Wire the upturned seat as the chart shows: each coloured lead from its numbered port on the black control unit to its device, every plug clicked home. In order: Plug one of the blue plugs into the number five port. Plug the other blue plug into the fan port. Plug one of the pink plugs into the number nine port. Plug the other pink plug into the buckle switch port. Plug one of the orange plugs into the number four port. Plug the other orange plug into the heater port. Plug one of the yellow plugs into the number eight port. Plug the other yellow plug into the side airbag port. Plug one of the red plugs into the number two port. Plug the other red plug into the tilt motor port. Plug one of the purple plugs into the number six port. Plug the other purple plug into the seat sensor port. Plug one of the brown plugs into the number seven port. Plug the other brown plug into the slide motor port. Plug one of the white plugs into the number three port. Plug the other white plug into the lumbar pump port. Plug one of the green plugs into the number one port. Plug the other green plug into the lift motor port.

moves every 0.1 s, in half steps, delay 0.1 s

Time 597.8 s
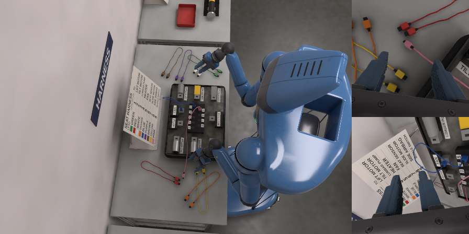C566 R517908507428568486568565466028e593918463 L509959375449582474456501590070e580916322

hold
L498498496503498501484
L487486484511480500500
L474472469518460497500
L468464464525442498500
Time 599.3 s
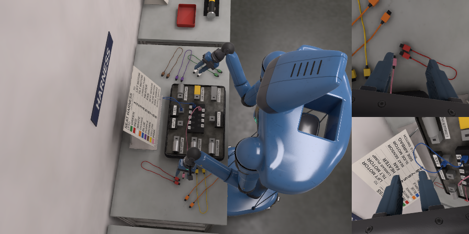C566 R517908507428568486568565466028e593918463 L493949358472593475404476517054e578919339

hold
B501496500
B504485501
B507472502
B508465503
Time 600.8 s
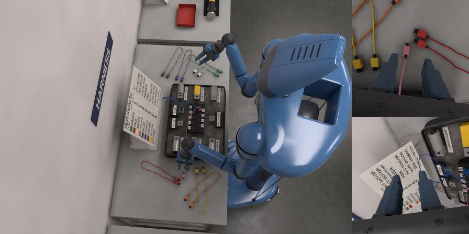C566 R518908524428568486568565466028e594918478 L495968372491593464402498519032e572920358

L500534489
L501510491
hold
hold
L500496506498500501500
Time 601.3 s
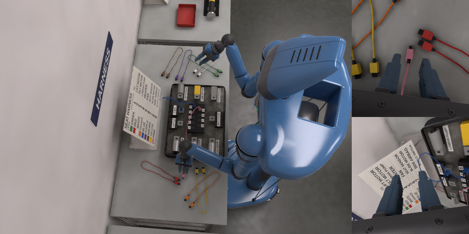C566 R518907521428568486568565467028e594918478 L495972370494593464402501519032e571920358

hold
L498512496500500500496
L498534484502500499500
L497548477504500498500
L498550479504500498500
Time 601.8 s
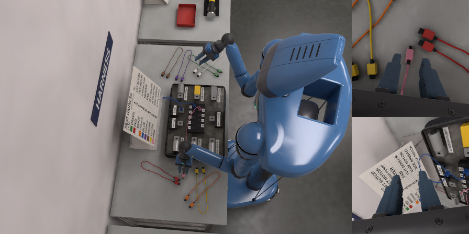C566 R518908522428568486568565467028e594918478 L495977369494593464402501519032e572920359

R501500502 L498546484
L498536490
L498524494
L499516498
L502510499
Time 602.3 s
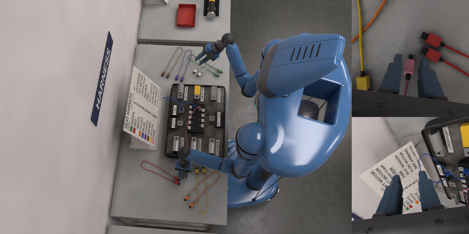C566 R518908523428568486568565467028e594918478 L494988365495594465402502519028e571920359

hold
hold
L500500500
hold
L499500498502500499500
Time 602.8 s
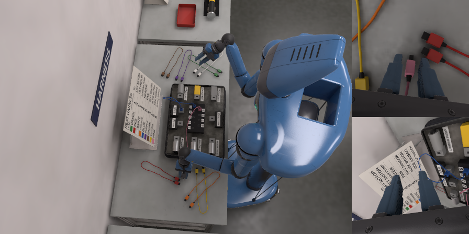C566 R518908522428568486568565467028e594918478 L494988365495594465402502519028e572920359

hold
L501500497502500499472
hold
L500500500
hold
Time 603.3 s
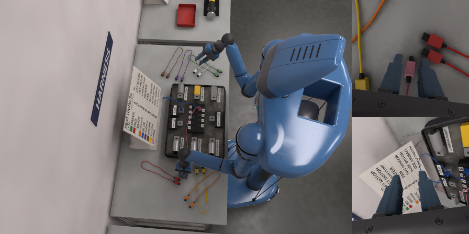C566 R518908522428568486568565467028e594918478 L494988365495594467402502519028e572920359

hold
hold
hold
hold
L500484500500500504500
L501456502502500510500
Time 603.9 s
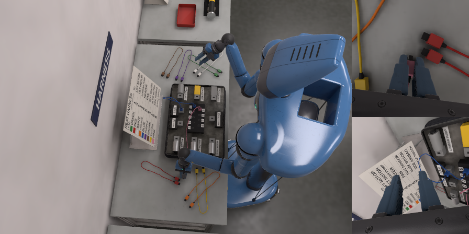C566 R518908522428568486568565467028e594918478 L494988365495594467402502519013e572920359

L505428513506504515500
L511408528510512513500
L519396542513520512500
L523396556519524514500
L524400564520528513500
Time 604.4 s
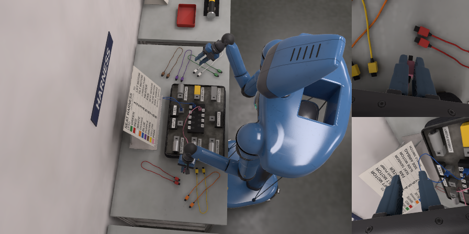C566 R518908522428568486568565467028e594918478 L497965372480595477405487529013e583919353

L525402567524532512500
L530412579526536507500
L536430595527540502500
L542450610529544497500
L545470618529548491500
